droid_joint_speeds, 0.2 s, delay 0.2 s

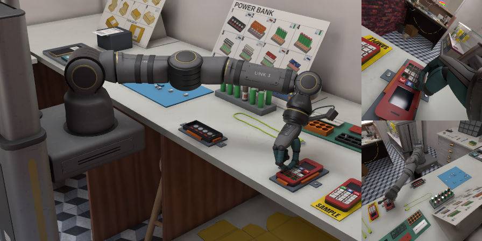R joints 34 88 -75 26 37 97 131, 338 -473 17, -2 -27 -96, -100 9 0, 0, tips 15 34 89, 16 42 91, 6 38 53. Torso joints 505. Base. Camera -500 -1088 640, 57 70 -44, 78 -63 0

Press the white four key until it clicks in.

[-0.40, -0.23, -0.05, 0.67, -0.08, -0.17, -0.29, 0.91, -0.001, -0.027, 0.010, -0.003, 0.032, 0.007, 0.000, 0.002, 0.021, 0.001, 0.000, 0.000, 0.00]
